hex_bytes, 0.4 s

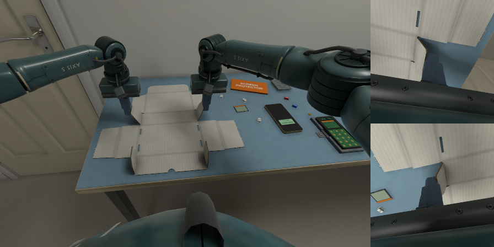R 73 404 475, 0 100 1, -100 0 -9, 0. L -201 403 452, -2 100 -1, -100 -2 -9, 0. Base. Head 4 46. Camera 459, 0 72 70, 100 0 0

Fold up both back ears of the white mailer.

8039F883E800800800FFF8045FD8337FE7EA802FFF800800800800800
